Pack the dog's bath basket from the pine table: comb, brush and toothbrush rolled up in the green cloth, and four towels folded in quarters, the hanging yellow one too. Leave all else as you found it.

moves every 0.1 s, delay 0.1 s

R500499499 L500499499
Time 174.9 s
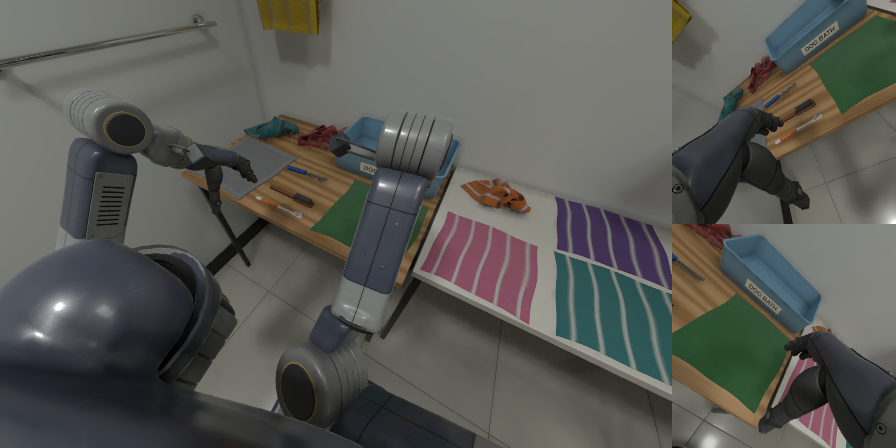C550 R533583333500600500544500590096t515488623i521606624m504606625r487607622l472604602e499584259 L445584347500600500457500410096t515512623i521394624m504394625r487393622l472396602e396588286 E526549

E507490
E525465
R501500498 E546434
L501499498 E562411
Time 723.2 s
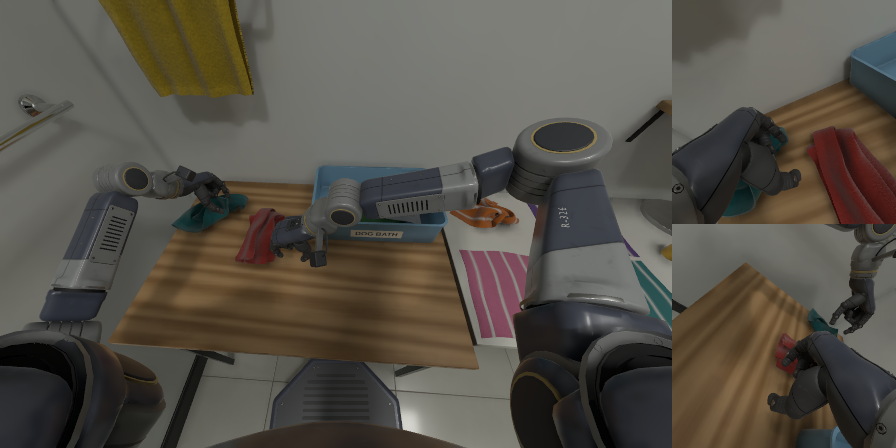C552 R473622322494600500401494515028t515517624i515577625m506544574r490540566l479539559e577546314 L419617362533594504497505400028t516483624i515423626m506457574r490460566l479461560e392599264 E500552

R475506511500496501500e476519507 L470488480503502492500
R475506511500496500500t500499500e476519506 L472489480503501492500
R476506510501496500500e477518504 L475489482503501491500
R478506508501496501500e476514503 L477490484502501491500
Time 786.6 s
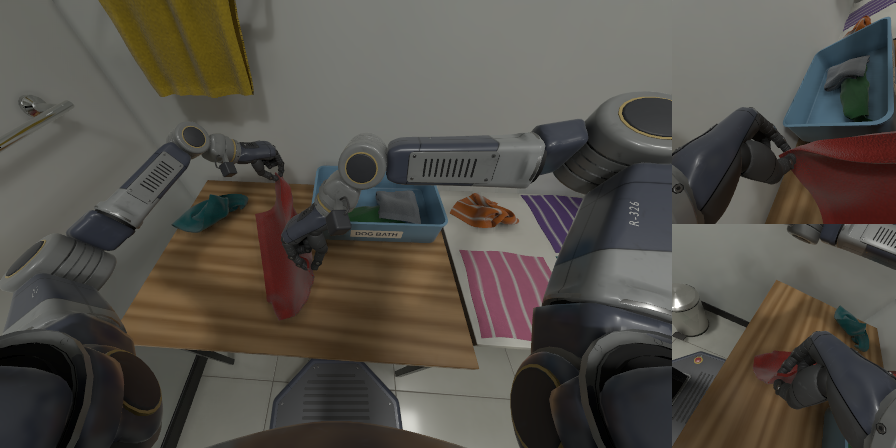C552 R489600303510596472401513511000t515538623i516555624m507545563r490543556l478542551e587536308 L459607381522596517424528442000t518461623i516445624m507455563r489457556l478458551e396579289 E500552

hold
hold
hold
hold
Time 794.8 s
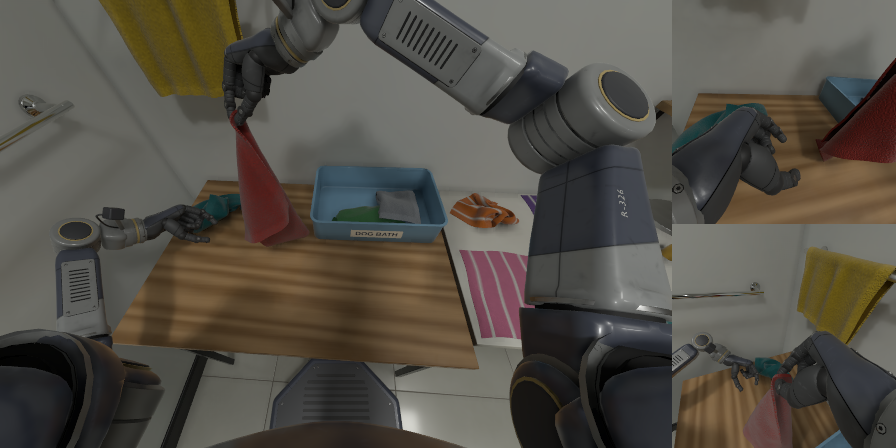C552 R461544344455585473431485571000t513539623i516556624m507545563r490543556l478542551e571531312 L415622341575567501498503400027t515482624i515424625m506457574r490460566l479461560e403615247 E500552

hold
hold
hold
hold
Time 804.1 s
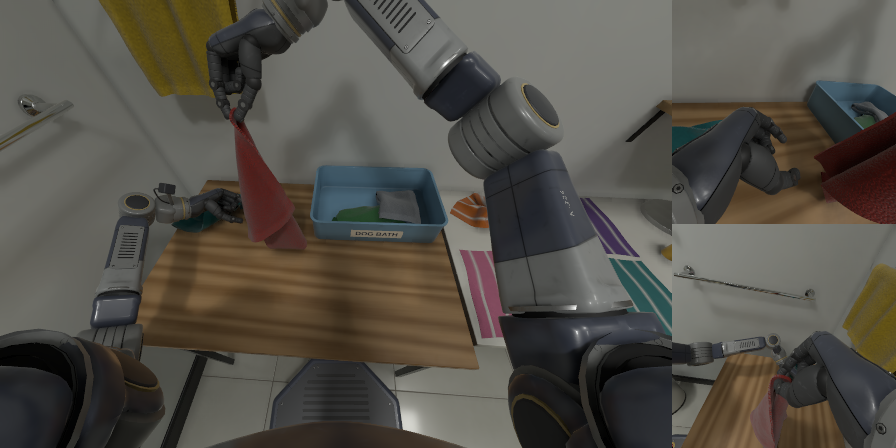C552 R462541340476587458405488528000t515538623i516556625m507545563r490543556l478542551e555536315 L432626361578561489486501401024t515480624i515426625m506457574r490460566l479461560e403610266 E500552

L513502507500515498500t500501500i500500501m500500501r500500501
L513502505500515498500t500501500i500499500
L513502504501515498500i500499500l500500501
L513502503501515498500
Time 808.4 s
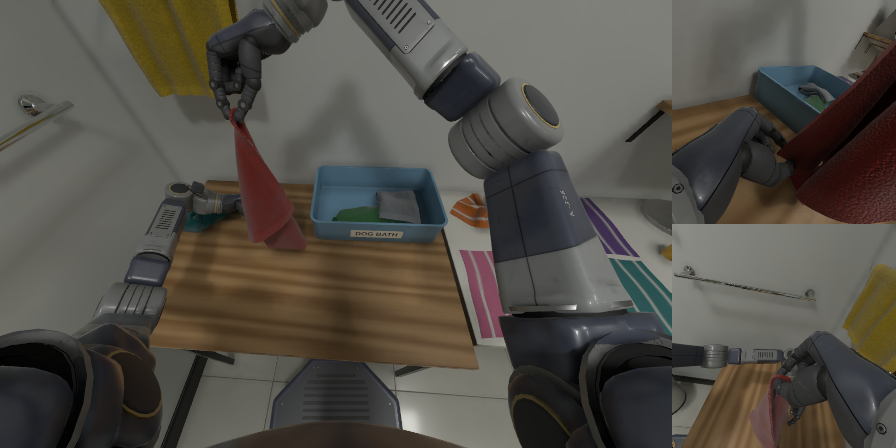C552 R462541340476587458405488528000t515538623i516556625m507545563r490543556l478542551e555536315 L451631358572556459447505415004t515467624i515439625m506456574r490460566l478461560e408605282 E500552

Lt500498499i500503499
Lt500493498i501507498m500500498r500500498l501500498
Lt501489497i502512496m500500497r500500497
Lm500500497r500500497l501499497
Lm500500497r500500497
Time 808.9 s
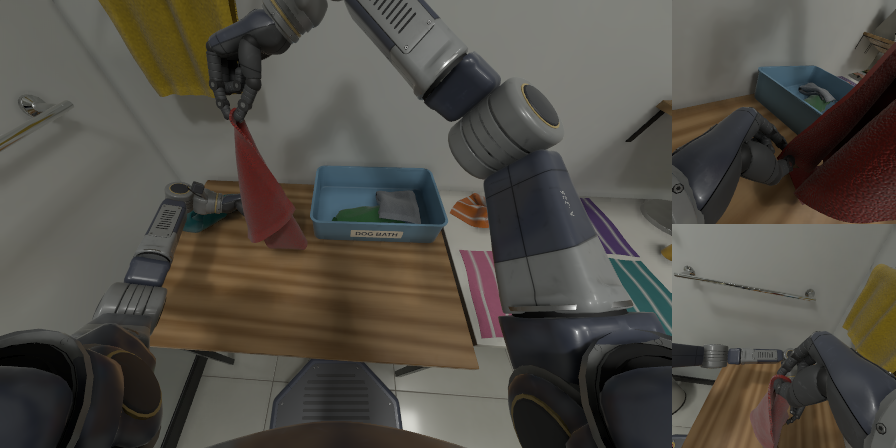C552 R462541340476587458405488528000t515538623i516556625m507545563r490543556l478542551e555536315 L451631358572556459447505415000t516462623i516446624m506456572r490460564l479461558e408605282 E500552

L501500499t500492498m500500497r500500497l501500498
Lm500500497r500500497l500500498
L502499500i501508497m500500497r500500497l500500498
Li502509497m500500497r500500497l500500498
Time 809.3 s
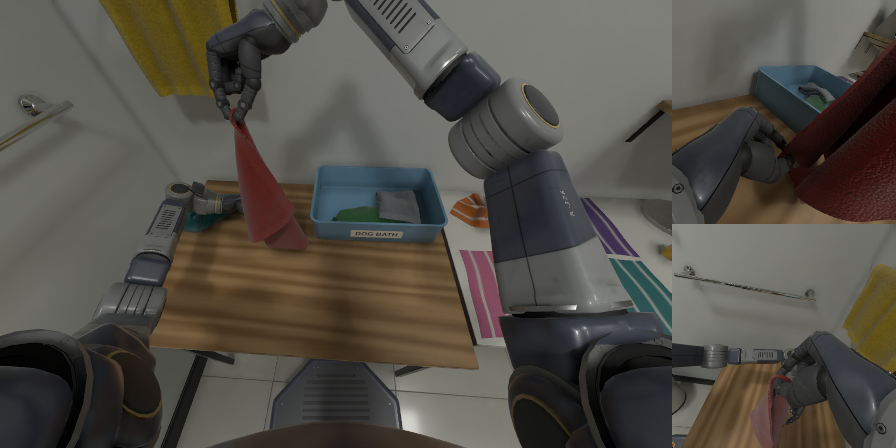C552 R462541340476587458405488528000t515538623i516556625m507545563r490543556l478542551e555536315 L451632358572556459447505415000t516461623i516445624m507456569r490460561l479460555e408605282 E500552

L501499499t501492497m500500497r500499497l500499498
Lm500500497l500499498
Ll500499498
Lt500491497i501510496m500499498r499499499
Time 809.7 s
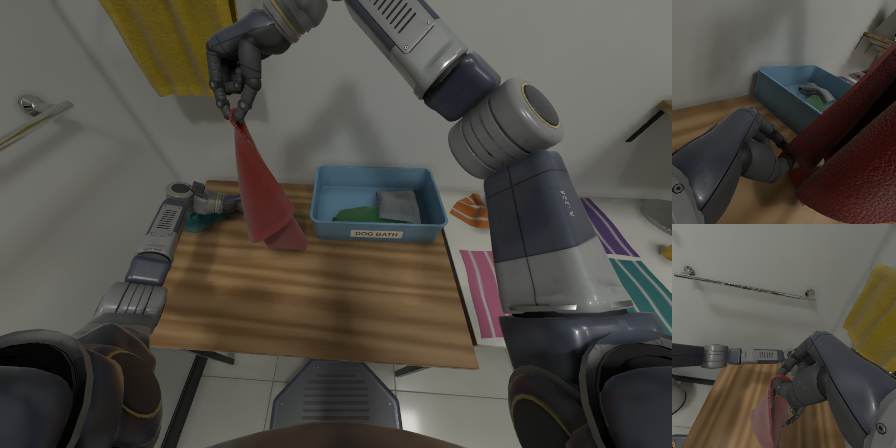C552 R462541340476587458405488528000t515538623i516556625m507545563r490543556l478542551e555536315 L451632358572556459447505415000t516461623i517446624m507456565r490459557l479459553e408605282 E500552

Ll500499499
Lr500499499
Lr500498499
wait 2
R504499491501498499500 L502492501503502503500
R507499483501497498500 L502486504506503506500
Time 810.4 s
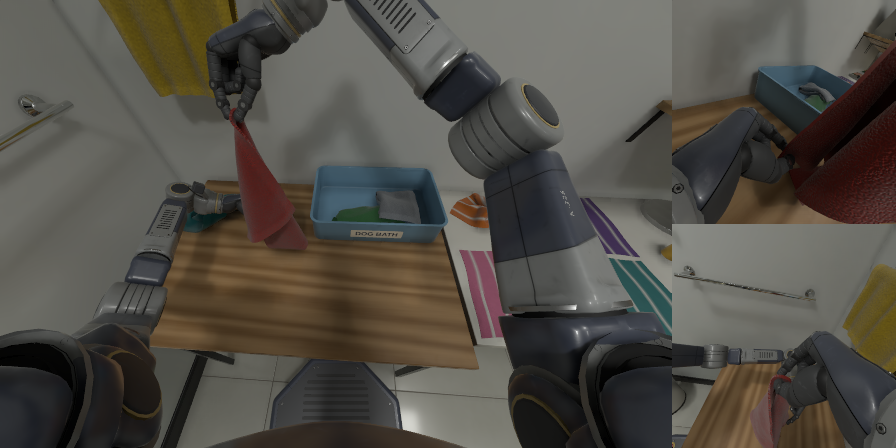C552 R462541340476587458405488528000t515538623i516556625m507545563r490543556l478542551e555536315 L451632358572556459447505415000t516461623i517446624m507455563r490457556l478458551e408605282 E500552

R509499479501497498500 L503483504508503507500
R509500478501497498500 L503483504509503506500
R508500479501497498500e510498499 L502483505508504506500
R508500479501496498500e510496498 L502483505508504506500
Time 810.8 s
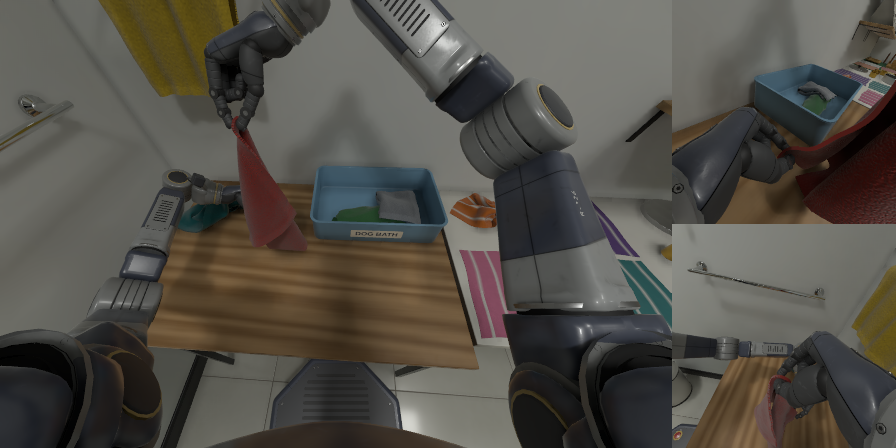C552 R465541332481589458403490524000t515538623i516556625m507545563r490543556l478542551e559536315 L452626361564566462442509419000t516461623i517446624m507455563r490457556l478458551e406602283 E500552

R508500478501496498500 L503484504508503506500
R508500478501497498500 L502484504508503506500
R509501477502497498500 L502483504508503506500
R509503476502497498500 L503483504508503506500
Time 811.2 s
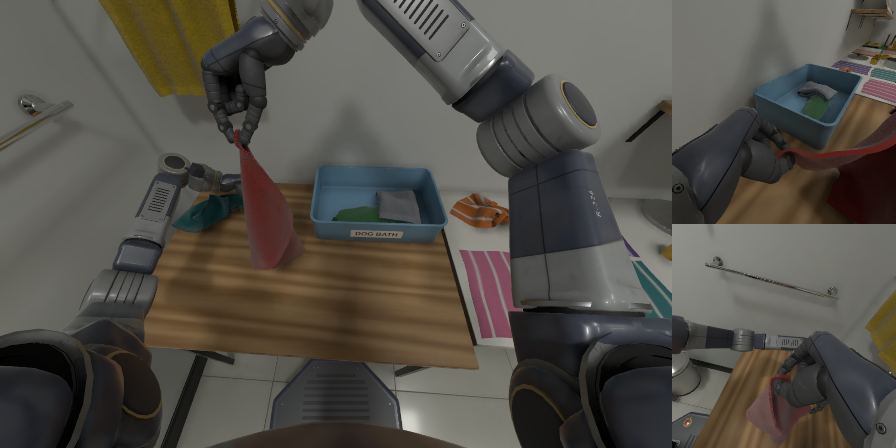C552 R468542323486590459402493518000t515538623i516556625m507545563r490543556l478542551e564535314 L452619363556576467437513423000t516461623i517446624m507455563r490457556l478458551e405598286 E500552

R509506475501497498500 L503484504508503506500
R509508475501497498500e511501498 L503484504508503506500e496488506
R509510475501496498500e511500498 L503484504509504506500
R509512476501496497500 L502484504509504506500
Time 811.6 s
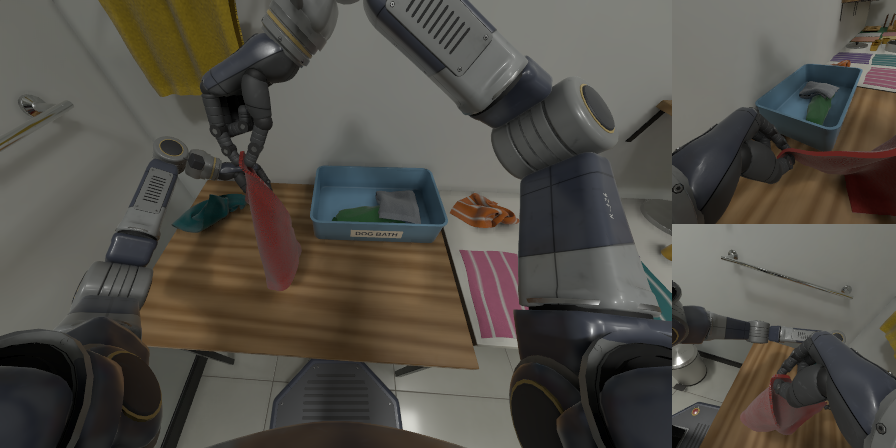C552 R472544313490591461401496514000t515538623i516556625m507545563r490543556l478542551e569535314 L452613366547585474432516428000t516461623i517446624m507455563r490457556l478458551e404594288 E500552

R508513478501497497500 L502484504508503506500
R507513480501497498500 L502484504508503506500
R506514482501497498500 L503484504508503506500
R506515483501497498500 L503484504508503506500
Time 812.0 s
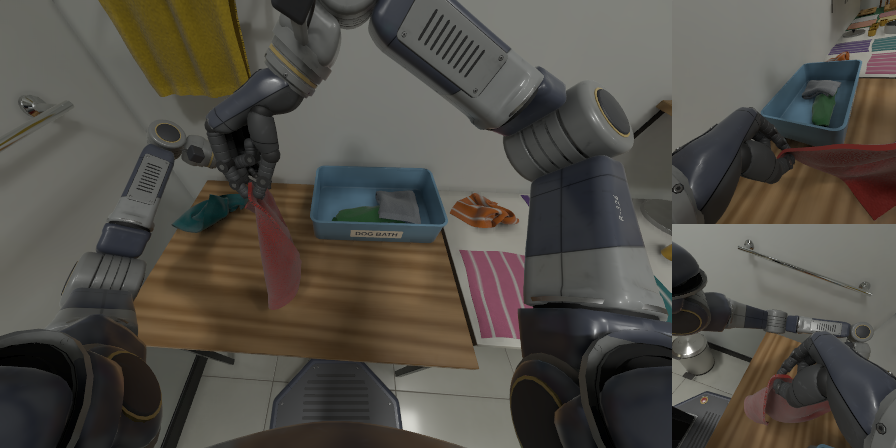C552 R475550304496592462400499509000t515538623i516555625m507545563r490543556l478542551e573536313 L452606369538591484427518434000t516461623i517446624m507455563r490457556l478458551e402590290 E500552

R506517484501497498500e505505500 L503484504508503506500
R505519485501497498500e505505500 L503485504508504506500
R505520486501496498500e504505500 L503485504508504506500
R505520487501496498500e503507501 L502485503508503506500
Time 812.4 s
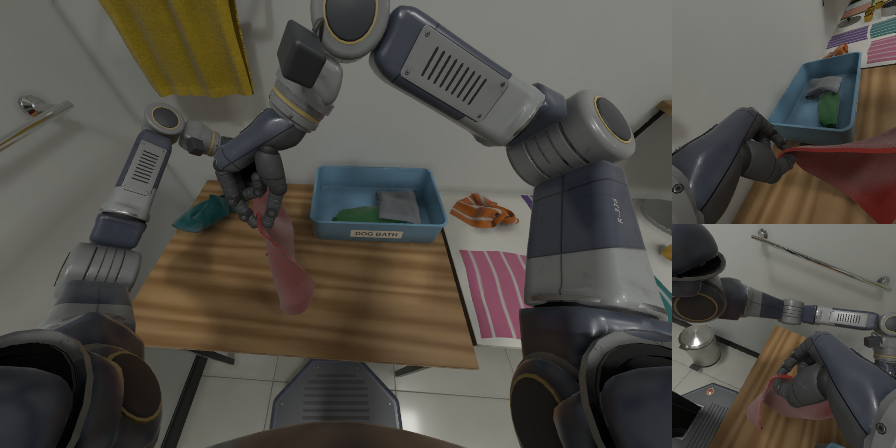C552 R477558297501593463400503504000t515538623i516555625m507545563r490543556l478542551e575538313 L453600371528596493422519441000t516461623i517446624m507455563r490457556l478458551e402586292 E500552

R504520490501497498500 L502484503508503506500
R503519493502497498500 L502484504508503506500
R503517495502497498500 L503485504508503506500
R502515496501497498500 L503485503508503506500
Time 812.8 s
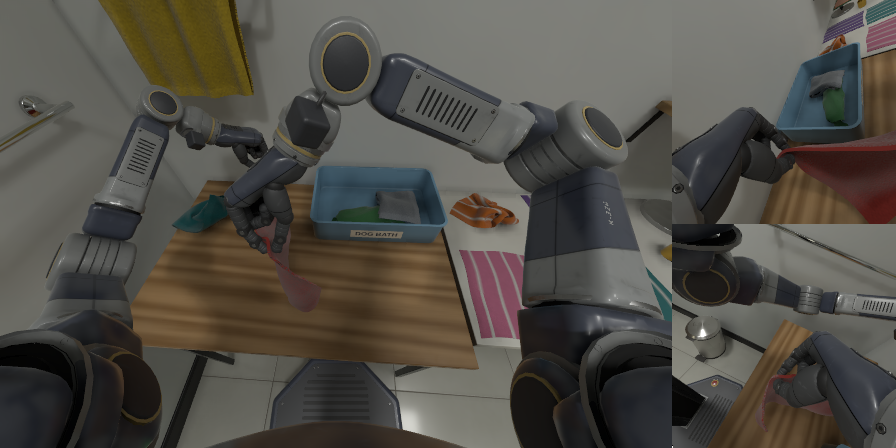C552 R479567294506594465400506499000t515538623i516555624m507545563r490543556l478542551e576541314 L453594374519598504417518447000t516461623i517446624m507455563r490457556l478458551e401582294 E500552

R502515497501497498500 L502484504508504506500
R502515497502497498500 L502485504508504506500
R502514498502497498500 L503485503509503506500e498489503
R502514498501497497500e497502501 L503485503509503506500
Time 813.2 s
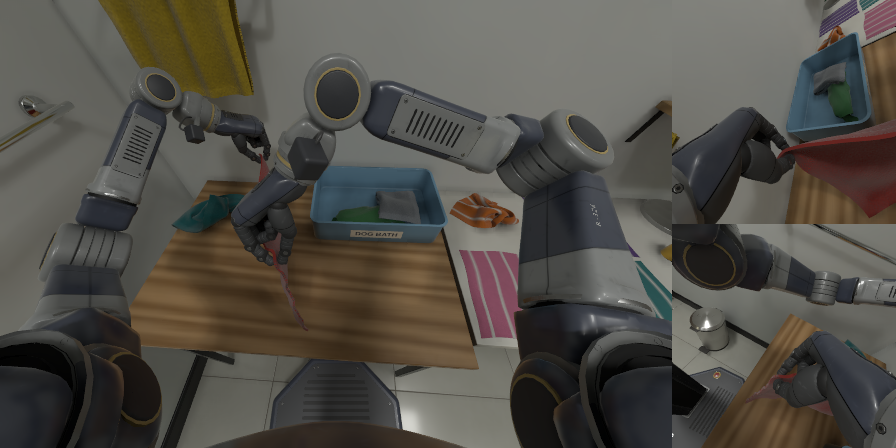C552 R479574292510594468401509495000t515538624i516555624m507545563r490543556l478542551e575544315 L453588376511598515413517454000t516461623i516446624m507455563r490457556l478458551e401578296 E500552

R501513498501497497500e496500501 L502485503508503506500
R501511498502497498500 L502486503507503506500
R501507499 L502491502505502504500
hold
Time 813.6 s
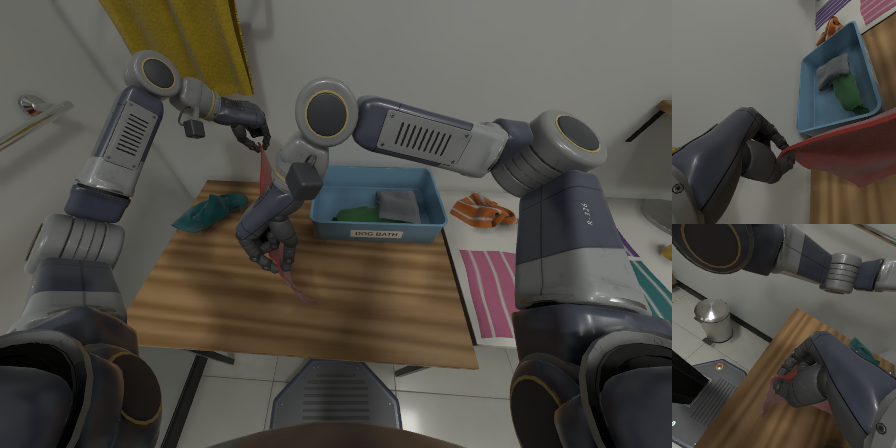C552 R480580292515594470401513490000t515538624i516555624m507545563r490543556l478542551e573545315 L454581379503596526410514459000t516461623i517446624m507455563r490457556l478458551e401573297 E500552

L501499499
hold
hold
hold
